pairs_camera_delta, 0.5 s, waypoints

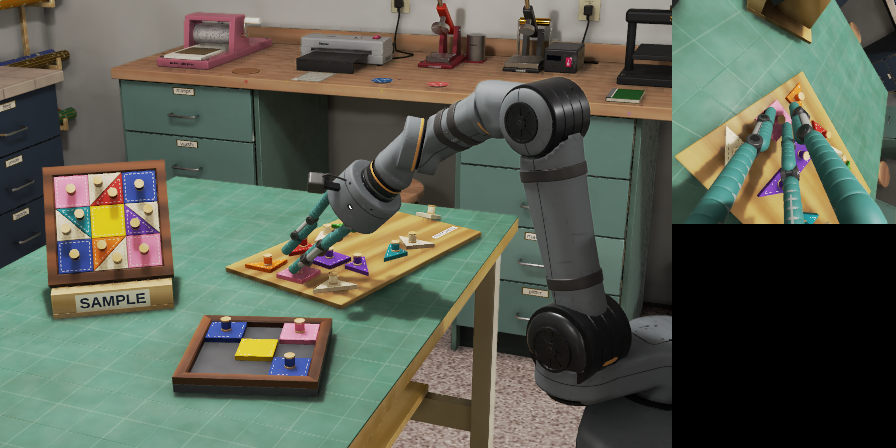R -61 53 1613, -62 56 54, -64 -76 6, 26. Camera 641, -2 -94 -34

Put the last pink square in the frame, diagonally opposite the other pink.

position x=+0 y=+1 z=+1 rotation rx=-0.1 ry=+0.3 rz=+0.1 grip=-11
